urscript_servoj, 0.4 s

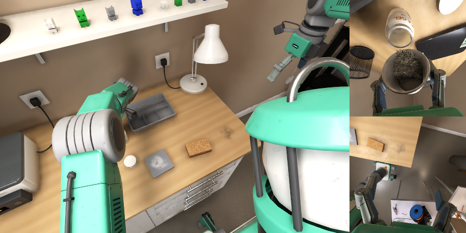R joints 170 -17 -32 109 21 -72 -37, 381 -388 1284, 0 0 -100, 0 -100 0, 116. L joints 117 -13 14 60 -44 -70 121, 648 205 1028, 9 56 -82, -99 16 0, 76. Torso joints 382. Base. Camera 128 138 1655, 55 -28 -79, -45 -89 0
servoj([2.9703, -0.3029, -0.5618, 1.9091, 0.3661, -1.2644, -0.6510]) # right
rq_move(0) # right
servoj([2.0470, -0.2353, 0.2496, 1.0518, -0.7695, -1.2215, 2.1084]) # left
rq_move(88) # left
set_torso([0.382])
set_base([0.000, 0.000, 0.0000])

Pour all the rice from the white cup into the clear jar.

servoj([2.0396, -0.2637, 0.2298, 1.0378, -0.7801, -1.2437, 2.1210]) # left
rq_move(123) # left
set_base([0.000, 0.000, 0.0001])
